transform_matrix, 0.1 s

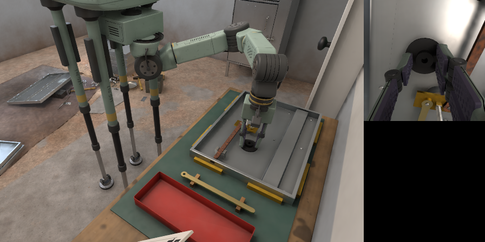R 719 -59 850, 0 0 -100, -95 -31 0, 32. Base. Camera 882 -623 1346, -48 63 -61, 79 62 1
matrix: 0.307 -0.952 0.000 0.719 -0.952 -0.307 0.003 -0.059 -0.003 -0.001 -1.000 0.850; gripper: 0.032
base: 0.000 0.000 0.000

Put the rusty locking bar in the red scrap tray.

matrix: 0.307 -0.952 0.000 0.718 -0.952 -0.307 0.003 -0.060 -0.003 -0.001 -1.000 0.865; gripper: 0.030
